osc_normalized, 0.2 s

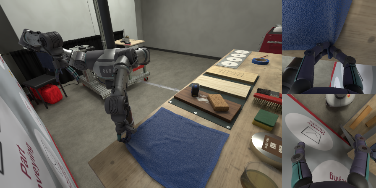R 235 -175 210, 0 0 -100, 0 100 0, 83, tips 0 -50 96, 8 49 97, -8 49 97. L 451 97 25, 2 5 -100, 74 -67 -1, 0, tips 0 6 97, 8 -5 98, -8 -6 97. Camera 796 189 456, -84 -4 -54, 0 100 -8

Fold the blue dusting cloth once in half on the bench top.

[0.000, 0.000, 0.000, 0.000, 0.000, 0.000, -1.00, 0.000, 0.000, 0.000, 0.000, 0.000, 0.000, 0.000, 0.000, 0.000, -0.008, 0.005, 0.042, 0.000, 0.000, 0.000, 1.00, 0.000, 0.000, 0.000, 0.000, 0.000, 0.000, 0.000, 0.000, 0.000]
